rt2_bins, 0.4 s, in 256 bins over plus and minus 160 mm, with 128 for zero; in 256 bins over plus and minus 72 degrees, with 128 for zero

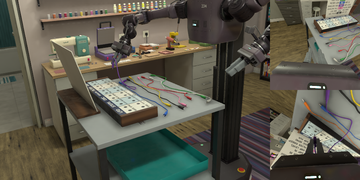R 580 -221 143, 62 14 -77, -56 77 -32, 10. L 379 453 198, 68 -36 -63, -45 -89 3, 20. Base. Camera 1155 1143 491, -43 -84 -33, -88 47 -6

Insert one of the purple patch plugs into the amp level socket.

0 201 109 121 158 132 77 255 129 128 128 128 128 128 209 128 128 128
